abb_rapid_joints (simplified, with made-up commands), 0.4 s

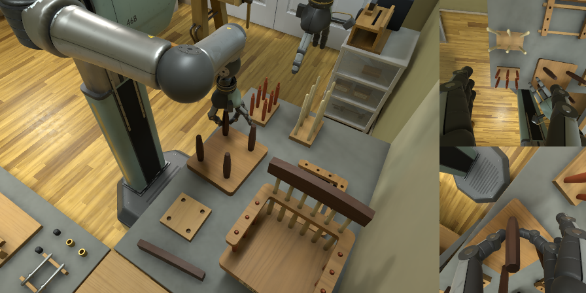R joints 88 0 -109 108 -72 -8 151, 349 55 94, 0 1 -100, 70 72 0, 17, tips 0 -18 143, 23 78 145, 0 16 145, -23 81 144. L joints 130 37 -126 109 -71 26 -114, 512 226 317, 0 0 -100, 0 -100 0, 126, tips 0 76 145, 23 -74 147, 0 -74 147, -23 -74 147. Torso joints 812. Base. Camera 694 -523 823, -33 52 -79, 84 54 0
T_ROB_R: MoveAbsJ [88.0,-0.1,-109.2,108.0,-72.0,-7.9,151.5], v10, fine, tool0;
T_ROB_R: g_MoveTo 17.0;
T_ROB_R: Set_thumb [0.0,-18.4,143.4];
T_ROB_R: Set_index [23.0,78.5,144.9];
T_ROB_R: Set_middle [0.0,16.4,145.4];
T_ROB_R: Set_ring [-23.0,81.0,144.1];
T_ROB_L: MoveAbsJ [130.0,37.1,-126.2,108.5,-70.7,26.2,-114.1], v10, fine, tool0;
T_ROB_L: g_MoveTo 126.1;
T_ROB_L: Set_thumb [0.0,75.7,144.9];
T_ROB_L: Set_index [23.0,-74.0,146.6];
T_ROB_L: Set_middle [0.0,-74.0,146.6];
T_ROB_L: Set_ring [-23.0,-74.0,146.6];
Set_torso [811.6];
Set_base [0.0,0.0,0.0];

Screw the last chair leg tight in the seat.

T_ROB_R: MoveAbsJ [88.3,-0.3,-110.1,107.8,-70.9,-7.8,157.4], v10, fine, tool0;
T_ROB_R: g_MoveTo 19.6;
T_ROB_R: Set_thumb [0.0,-19.6,143.5];
T_ROB_R: Set_index [23.0,78.7,144.9];
T_ROB_R: Set_middle [0.0,17.0,146.1];
T_ROB_R: Set_ring [-23.0,80.6,144.3];
T_ROB_L: MoveAbsJ [129.8,37.1,-126.3,108.6,-70.6,25.9,-114.0], v10, fine, tool0;
Set_torso [813.7];
Set_base [0.1,0.0,0.0];
